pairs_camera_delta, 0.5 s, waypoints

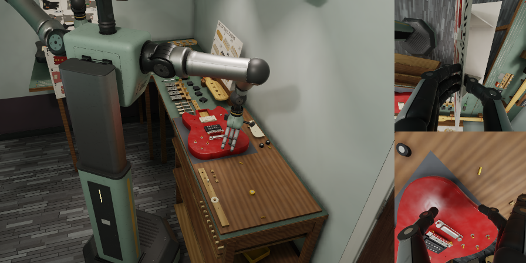R 181 39 1698, -4 83 55, -39 50 -77, 79, tips 0 -54 145, 23 103 129, 0 43 145, -23 103 129. L -615 -477 1867, -5 77 64, -42 -60 68, 0, tips 0 9 144, 23 -6 146, 0 -6 146, -23 -6 145. Base. Camera 1122, 2 -81 -59

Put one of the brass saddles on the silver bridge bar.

R: position x=+22 y=+46 z=-34 rotation rx=+0.6 ry=+9.9 rz=+6.7 grip=-36 thumb thumb_x=+0 thumb_y=+16 thumb_z=-11 index index_x=+0 index_y=+0 index_z=+0 middle middle_x=+0 middle_y=-21 middle_z=-14 ring ring_x=+0 ring_y=+0 ring_z=+0 | L: position x=+0 y=-1 z=-1 rotation rx=+0.1 ry=+0.0 rz=+0.0 thumb thumb_x=+0 thumb_y=-22 thumb_z=-13 index index_x=+0 index_y=+13 index_z=-7 middle middle_x=+0 middle_y=+13 middle_z=-7 ring ring_x=+0 ring_y=+15 ring_z=-8 | base forward=+0 left=+0 turn_left=+0.0
